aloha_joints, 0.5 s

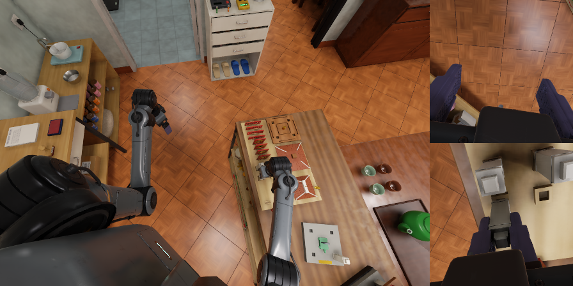R joints 20 -4 -23 61 -22 -80 -5, 490 -50 895, 0 0 -100, 77 -64 0, 23. L joints -1 -4 43 111 -7 -108 -36, 320 480 1028, 0 0 -100, 0 -100 0, 94. Torso joints 656. Base. Head 41 69. Camera 202 37 1763, 27 24 -93, 65 -76 0
[-0.017, -0.069, 0.748, 1.933, -0.129, -1.877, -0.627, 1.00, 0.344, -0.078, -0.396, 1.070, -0.391, -1.404, -0.089, 0.24, 0.656, 0.000, 0.000, 0.000, 0.713, 1.200]

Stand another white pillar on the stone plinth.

[-0.017, -0.069, 0.748, 1.933, -0.129, -1.876, -0.627, 1.00, 0.251, -0.024, -0.194, 1.271, -0.486, -1.512, -0.145, 0.00, 0.656, 0.000, 0.000, 0.000, 0.713, 1.200]
